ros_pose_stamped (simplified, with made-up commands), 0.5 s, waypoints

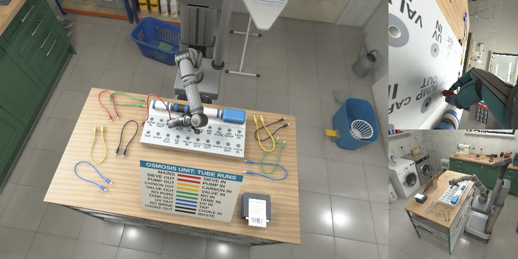R 471 -50 65, -61 -36 -71, 49 -87 1, 1, tips 11 31 104, 13 51 105, 5 38 53. Base. Camera 1072 141 1191, -45 -5 -89, -15 99 2
pose: {position: {x: 0.4715, y: -0.0497, z: 0.0649}, orientation: {x: 0.894, y: 0.234, z: -0.367, w: 0.103}}
gripper: {position: 0.0010}
thumb: {thumb_x: 0.0109, thumb_y: 0.0307, thumb_z: 0.1037}
index: {index_x: 0.0132, index_y: 0.0506, index_z: 0.1053}
middle: {middle_x: 0.0052, middle_y: 0.0380, middle_z: 0.0526}
base: {forward: 0.0000, left: 0.0000, turn_left: 0.000}

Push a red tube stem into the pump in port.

pose: {position: {x: 0.4699, y: -0.0485, z: 0.0493}, orientation: {x: 0.894, y: 0.236, z: -0.368, w: 0.100}}
gripper: {position: 0.0001}
thumb: {thumb_x: 0.0166, thumb_y: 0.0571, thumb_z: 0.0906}
index: {index_x: 0.0191, index_y: 0.0223, index_z: 0.0911}
middle: {middle_x: 0.0052, middle_y: 0.0372, middle_z: 0.0531}
